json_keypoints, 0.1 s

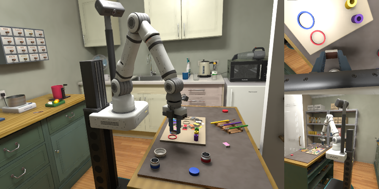R 429 -197 90, 0 0 -100, 91 -41 0, 30. Base. Camera 586 -1019 486, -35 91 -24, 94 34 -7
{"arm": {"points": [429.3, -196.9, 209.7, 406.1, -186.7, 89.8, 451.8, -207.0, 89.7]}, "base": [0.0, 0.0, 0.000]}

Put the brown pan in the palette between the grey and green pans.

{"arm": {"points": [433.1, -140.3, 210.0, 413.9, -126.7, 90.1, 451.8, -154.4, 90.0]}}
